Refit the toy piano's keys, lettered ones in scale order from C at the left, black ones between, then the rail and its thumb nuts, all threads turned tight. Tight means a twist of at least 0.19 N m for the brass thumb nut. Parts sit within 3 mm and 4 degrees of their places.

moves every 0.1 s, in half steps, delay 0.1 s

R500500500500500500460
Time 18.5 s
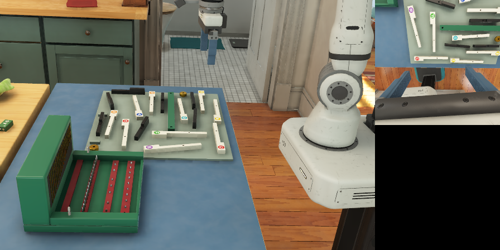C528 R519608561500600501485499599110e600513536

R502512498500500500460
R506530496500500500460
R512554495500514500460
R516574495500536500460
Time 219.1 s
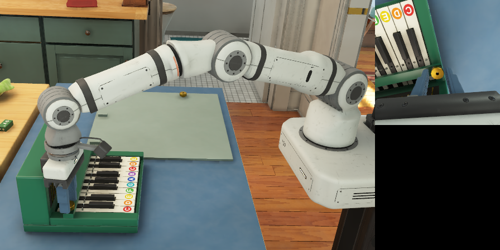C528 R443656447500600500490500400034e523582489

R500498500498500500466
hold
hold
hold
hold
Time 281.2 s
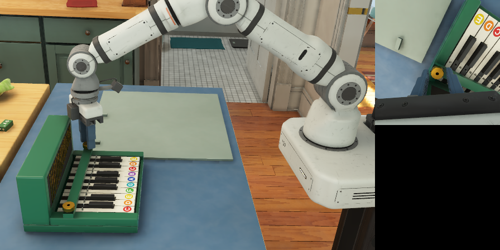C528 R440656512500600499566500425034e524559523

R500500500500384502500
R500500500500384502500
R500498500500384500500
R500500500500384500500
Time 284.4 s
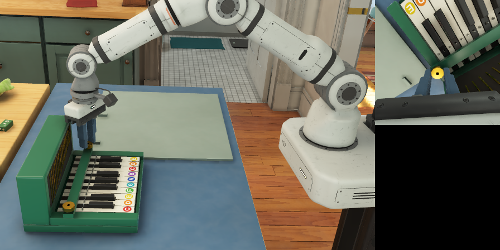C528 R440656512500600500456500410024e523560523

R500500500500538500500
R500500500500582500500
R500500500500608500500
R500500500500616498500
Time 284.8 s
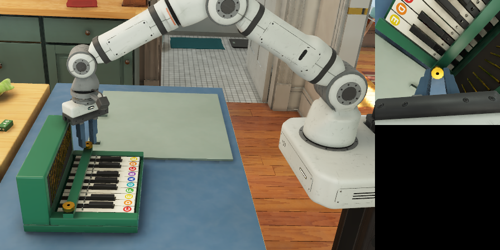C528 R440656512500600500432500426024e524559523

R500500500500616498500
R502500502500616498500
R502500502500616498500
R502500502500616498500
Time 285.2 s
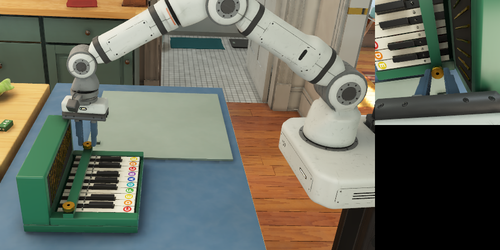C528 R440656512499600500401499512024e524559523

R502500502500616498500
R502500502500616498500
R502500500500616498500
R502500500500616498500
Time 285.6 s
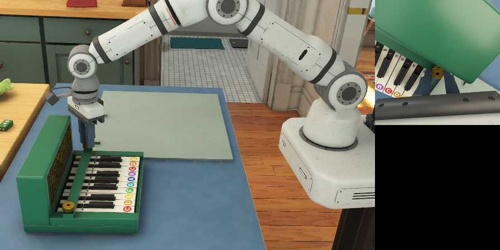C528 R440656512499600500443499582024e524559523

R502500500498616498500
R502500500498616498500
R502500500498616498500
R502500500498616498500
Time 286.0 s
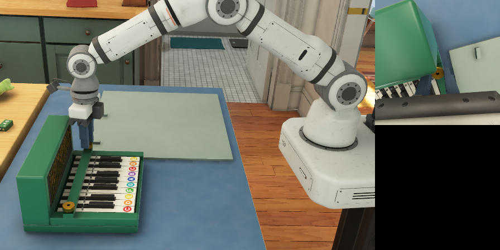C528 R440656512499600501524499597024e524559523

R502500500498616498500
R502500500498616498500
R502500500500616498500
R502500500500616498500
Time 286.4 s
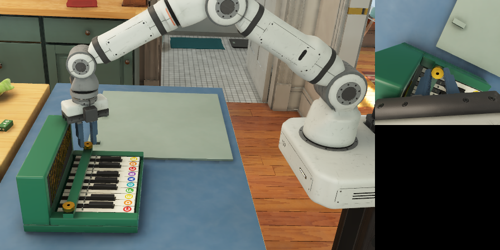C528 R440656512500600500589500546024e523560523

R502500500500616498500
R502500498500616498500
R502500498500616498500
R502500498500616498500
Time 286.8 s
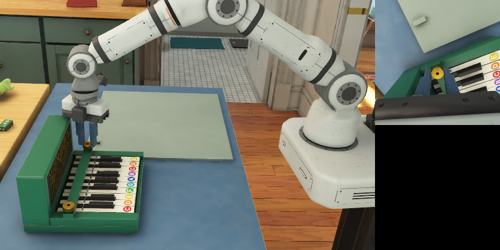C528 R440656512500600500593500464024e523560523

R502500500500616498500
R500500500500612498500
R500500500498578498500
hold
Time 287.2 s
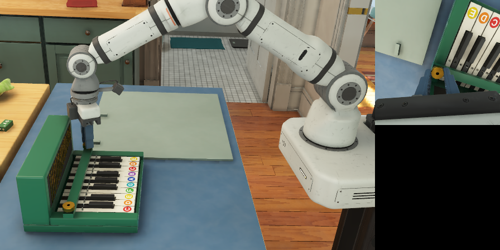C528 R440656512500600500539500408024e524560523

R500500500500506500500
hold
hold
R500500500500500500510
hold
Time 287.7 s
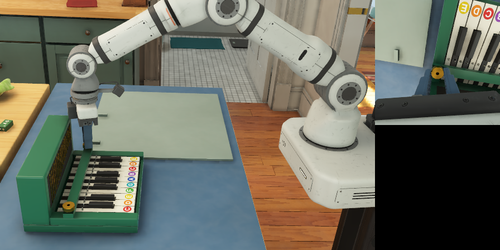C528 R440656512500600500532500405024e523560523

hold
hold
R500498500500498500500
R500498500500466500500
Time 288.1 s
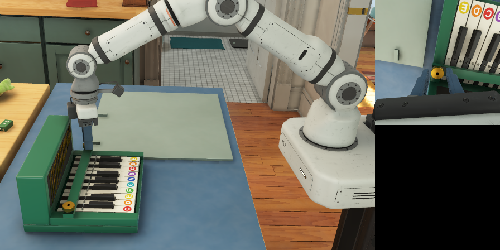C528 R440657512500600500532500405034e523560523

R502500500500424500500
R502500500500398500500
R500500500500392502500
R500498500498392502500
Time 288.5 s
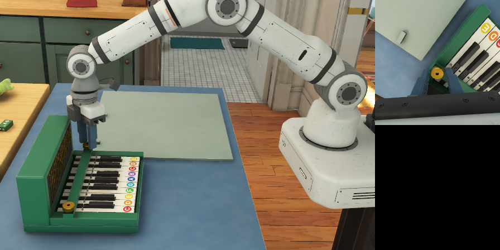C528 R440657512500600500577500437034e523560523

R500498500500392500500
R500498500500394500500
R500500500500394500500
R502500500500392500500
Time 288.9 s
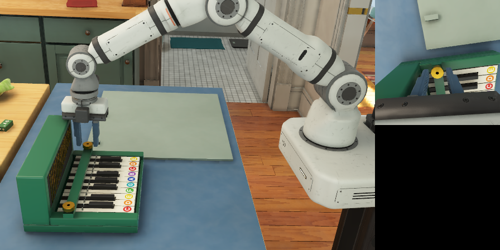C528 R440656512500600500600500510034e523560523

R502500500500392500500
R500500500500392502500
R500500500500396502500
R500498502500428500500
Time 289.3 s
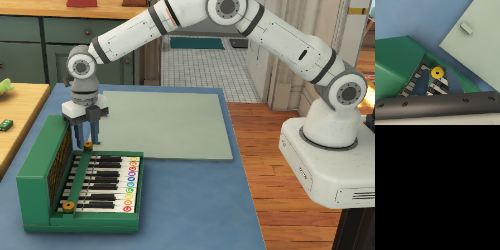C528 R440657512500600500563500577034e523560523

hold
R500500500500494500500
hold
hold
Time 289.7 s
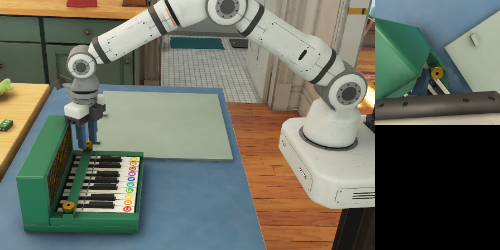C528 R440657512500600500544500590034e523560523

R500500500500500500466
hold
hold
hold
hold
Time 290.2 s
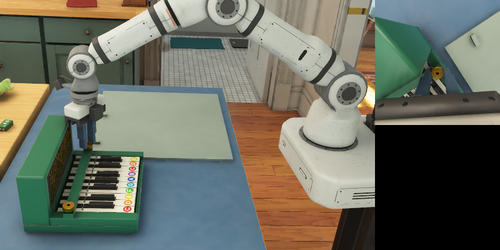C528 R440657512500600500544500590024e523560523

hold
R502498500500504500500
R502498500500532500500
R502498500500568498500
R502498500500590498500
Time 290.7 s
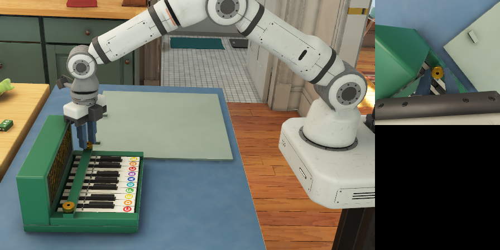C528 R440657512500600500558500582024e524560523

R502498500500596500500
R502498500500596500500
R502498500500594500500
R502498500500576500500
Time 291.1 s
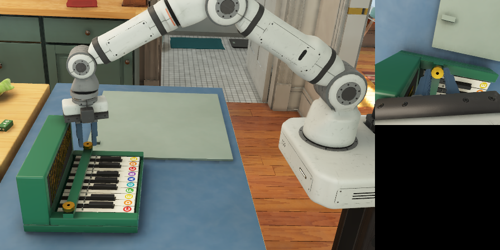C528 R440657512500600500597500526024e523560523

R502498500500554498500
R502498500500542498500
R502498500500538500500
R502498500500530500500
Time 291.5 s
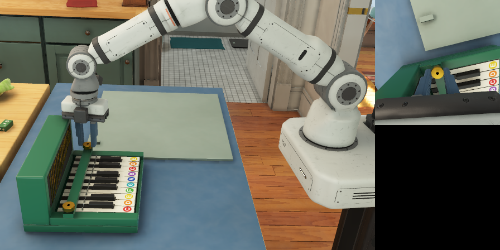C528 R440657512500600500599500487024e523560523

R502498500500520500500
R502498500500498500500
hold
hold
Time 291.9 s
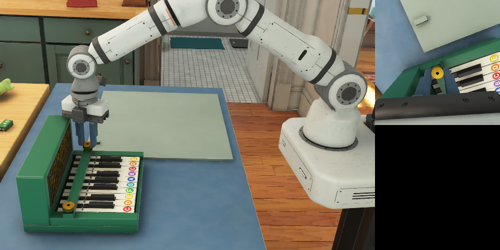C528 R440657512500600500598500478024e523560523

hold
hold
R502498500500512500500
R502498500500522500500
R502498500500518500500
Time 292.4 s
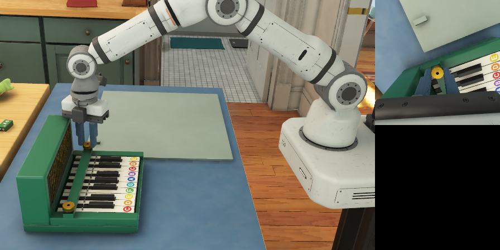C528 R440657512500600500597500474024e523560523

hold
hold
R502498500500504500511
hold
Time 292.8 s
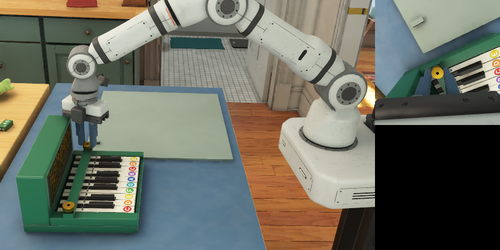C528 R440657512500600500595500469024e524560523

hold
hold
hold
hold
R500496500
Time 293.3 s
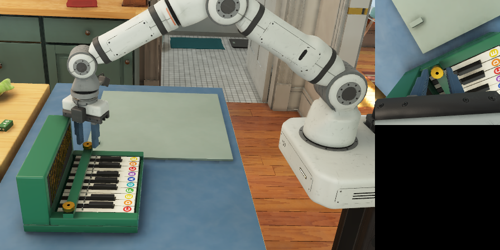C528 R440656512500600500595500468035e524559523

R502478500
R502456498500494500500
R508438492500470500500
R517432487500442500500
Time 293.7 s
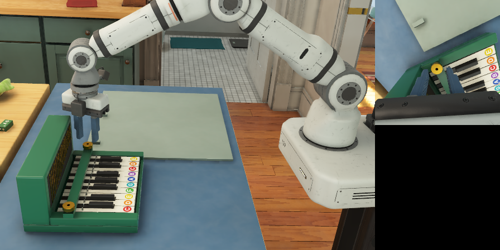C528 R440650512500600500596500472035e525557523

R527440477500424500500
R537454470500416500500
R542468466500414498500
R542474466500414498500
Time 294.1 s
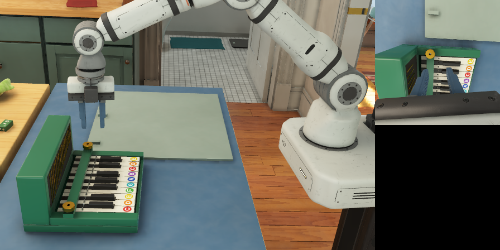C528 R446639506500600500596500527035e531549521

R540476466500414500500
R540476466500414500500
R542476466500414500500
R542476464500414500500
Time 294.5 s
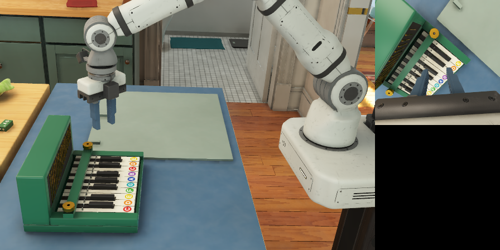C528 R455634499500600501562500579035e538543518

R544474462500416500500
R544474462500422500500
R537476468500440500500
R529482475500458500500
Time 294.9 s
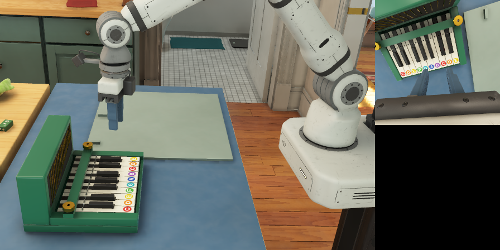C528 R464629491499600501508499600035e545537516

R517490487500478500500
R506496494500492500500
hold
hold
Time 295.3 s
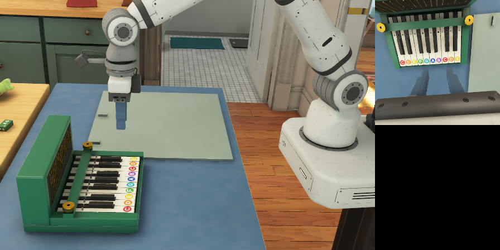C528 R467627489499600501494499600035e549534515

hold
hold
hold
hold
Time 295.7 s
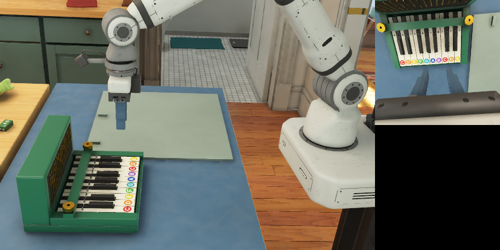C528 R467627489499600501494499600035e549534515

hold
hold
hold
hold
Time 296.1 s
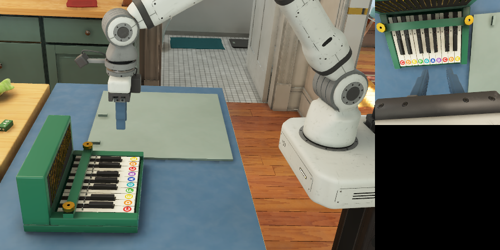C528 R467627489499600501494499600035e549534515

done
